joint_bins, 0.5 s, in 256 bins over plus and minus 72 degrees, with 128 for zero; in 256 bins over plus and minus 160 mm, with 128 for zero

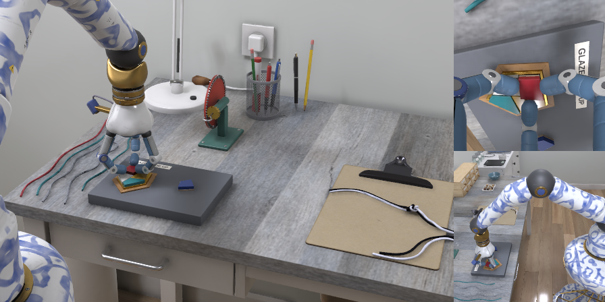R joints -9 53 -11 83 13 46 38, 604 18 789, 0 0 -100, 71 -71 0, 22, tips 0 -20 133, 18 10 133, -14 8 131. Torso joints 503. Base. Camera -585 -537 1483, 86 26 -45, 30 -95 1

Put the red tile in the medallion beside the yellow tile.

128 128 128 128 128 128 128 38 128 125 129 130 131 130 128 128 128 128 128 128 128
